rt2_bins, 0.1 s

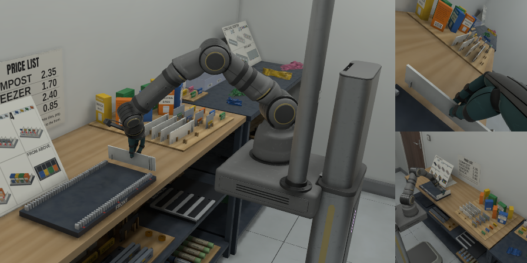R 509 115 76, 20 1 -98, 2 -100 0, 0, tips 12 32 105, 18 44 105, 3 44 105. Base. Camera -327 1377 757, 40 -84 -36, -89 -45 6

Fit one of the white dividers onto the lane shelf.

0 128 129 134 128 128 128 255 128 128 128 128 128 128 128 128 128 128 128 128
